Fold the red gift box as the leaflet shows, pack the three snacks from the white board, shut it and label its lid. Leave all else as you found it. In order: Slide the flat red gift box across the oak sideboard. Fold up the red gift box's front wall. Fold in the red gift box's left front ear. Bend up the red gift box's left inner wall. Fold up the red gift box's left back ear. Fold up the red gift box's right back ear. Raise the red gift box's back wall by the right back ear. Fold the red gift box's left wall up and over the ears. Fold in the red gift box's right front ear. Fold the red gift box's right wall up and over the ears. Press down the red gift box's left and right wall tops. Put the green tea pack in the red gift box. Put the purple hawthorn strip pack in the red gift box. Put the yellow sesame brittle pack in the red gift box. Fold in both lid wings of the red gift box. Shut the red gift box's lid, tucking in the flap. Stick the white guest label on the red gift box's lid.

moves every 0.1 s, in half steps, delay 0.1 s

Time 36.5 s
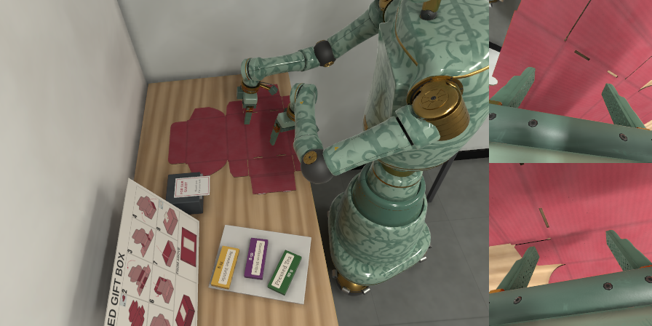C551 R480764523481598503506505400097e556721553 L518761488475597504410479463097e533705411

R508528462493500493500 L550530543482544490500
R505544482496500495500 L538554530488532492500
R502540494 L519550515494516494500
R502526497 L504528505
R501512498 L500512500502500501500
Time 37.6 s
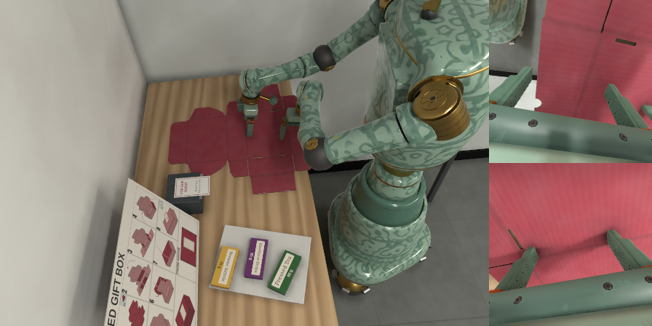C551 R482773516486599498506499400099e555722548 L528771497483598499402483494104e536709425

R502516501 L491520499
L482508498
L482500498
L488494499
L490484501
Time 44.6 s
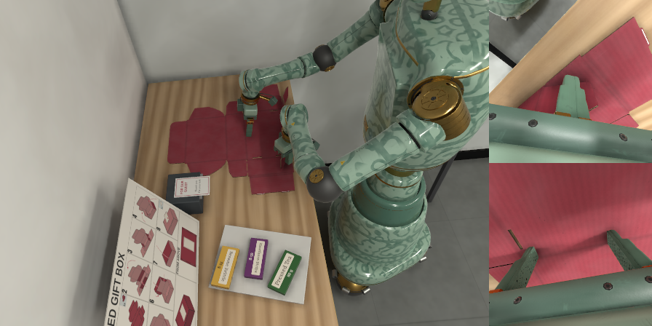C551 R481773516485599498505499400099e555722547 L517770468493600500424495435000e535705397

L465506559512468501500
L483506568517468500500
L504502570520468499500
L522500563520468499500
L535500555520470499500
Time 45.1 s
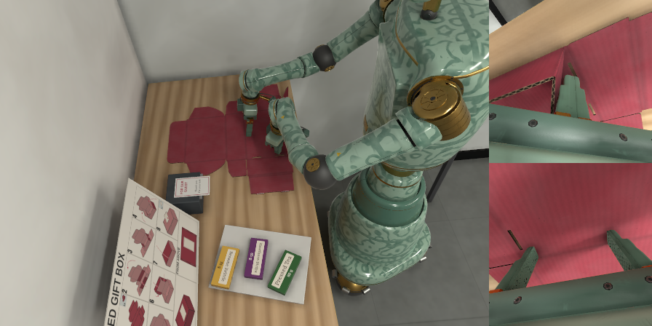C551 R481773516486599498505499400099e555722547 L510771483493599509446504416000e534708409

L531500536516480498500
L516494516508488498500
L494462498501488496500
L475428488494484494500
L461414472493480493500
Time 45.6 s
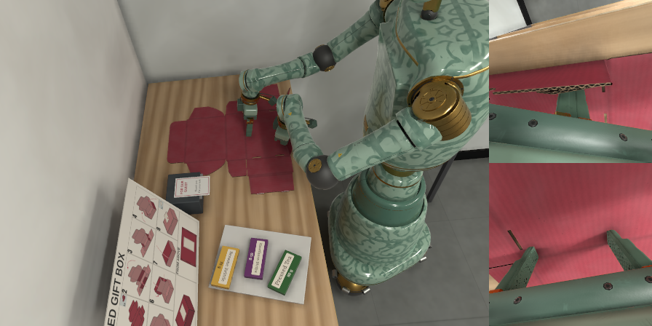C551 R481773516485599498505499400099e555722547 L515768491493598518463514408000e535710410

L460420456494476491521
L463440437494474491500
L466462422494470491536
L468484411494468491500
L472500409494468491514
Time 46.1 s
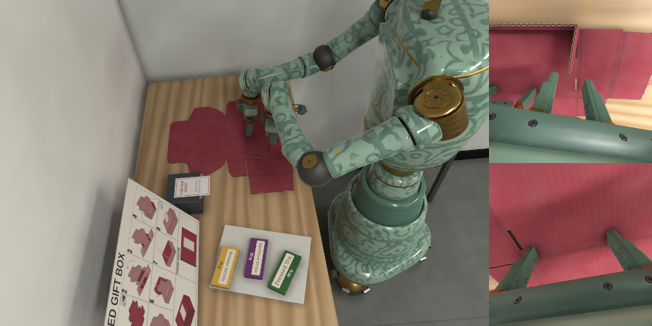C551 R481773516485599498505499400099e555722547 L506750477496599511485510402050e529697402

L479522409494476494500
L487540412496484495500
L496558416e537530441
L501566426500496500500
L504580445
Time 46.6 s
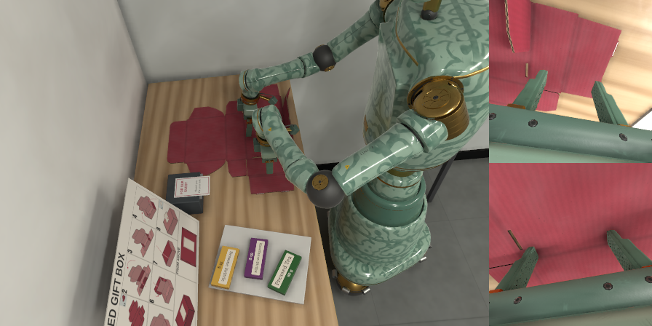C551 R481773516486599498505499400099e555722547 L501757454500600507505507400064e535698386

L502584465
L500564486
L499534497
L499512502
hold
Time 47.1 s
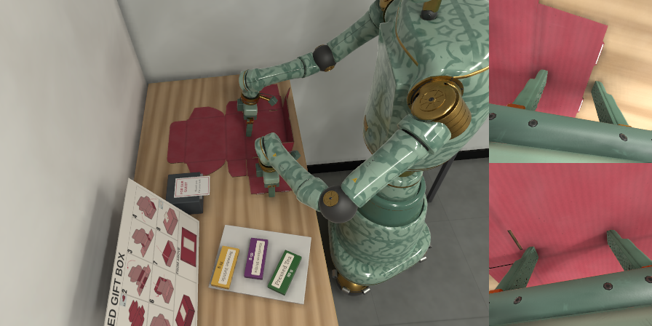C551 R481773516485599498505499400099e555722547 L501774446500600507506507400064e541706382

hold
L497502512
L494500520500502500500
L494500523
L496500514
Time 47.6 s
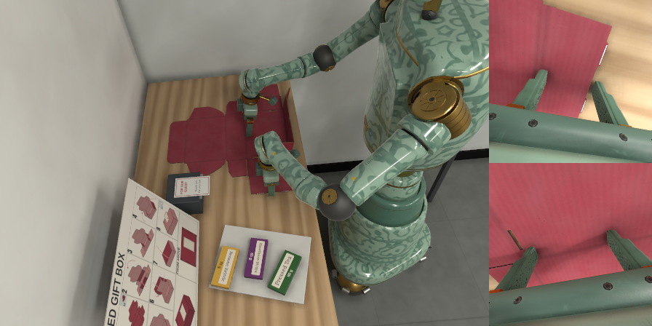C551 R481773516485599498505499400099e555722548 L501774447500600506505506400064e540706384

L499498509
L499494509
L499488509
L498480511
L498474513
